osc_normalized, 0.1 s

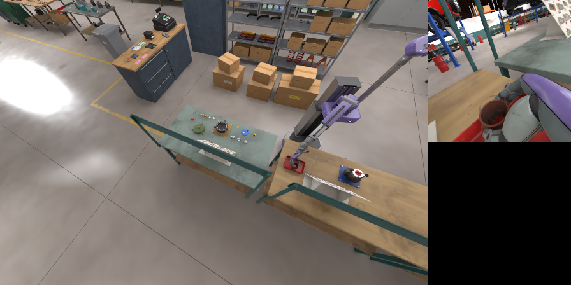R 721 -463 70, 79 21 -57, 26 -97 0, 47, tips 16 14 122, 24 76 123, 6 76 123, -8 29 65, -17 31 57. Base. Camera 1362 -1116 1626, -45 -16 -88, -17 98 -9

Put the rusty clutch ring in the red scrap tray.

[0.001, -0.002, -0.048, 0.000, 0.000, 0.000, 0.30, 0.000, 0.000, 0.000, 0.000, 0.000, 0.000, 0.000, 0.000, 0.000, 0.000, 0.000, 0.000, 0.000, 0.000, 0.000, 0.000, 0.000, 0.000]
